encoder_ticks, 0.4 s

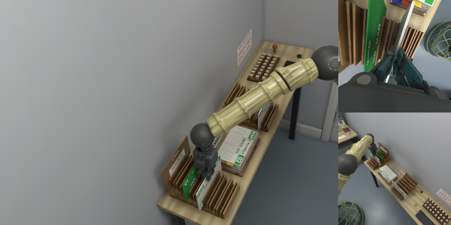R joints 130 2 47 78 -38 -69 -40, 802 113 166, 0 0 -100, -100 1 0, 4. Torso joints 458. Base. Camera 367 791 1317, 46 -55 -70, -85 -49 -17
3531,2075,2579,2938,1613,1264,1588,4,458,0,0,2048

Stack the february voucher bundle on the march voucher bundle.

3553,2085,2588,2928,1634,1245,1589,0,458,0,0,2048
